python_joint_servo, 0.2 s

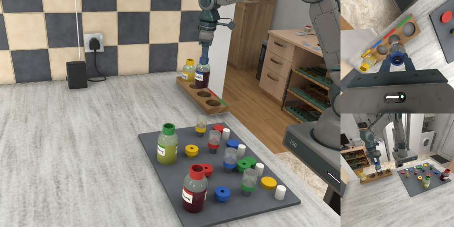R joints 36 24 -17 89 7 68 -24, 403 -394 189, -1 0 -100, 51 86 0, 35. Torso joints 545. Camera 961 712 603, -32 -82 -47, -94 33 6
arm.servo_j([0.637, 0.418, -0.295, 1.553, 0.123, 1.192, -0.418])
arm.gripper.move(0.035)
torso.move(0.545)

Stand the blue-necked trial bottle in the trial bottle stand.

arm.servo_j([0.704, 0.515, -0.330, 1.431, 0.161, 1.219, -0.373])
arm.gripper.move(0.024)
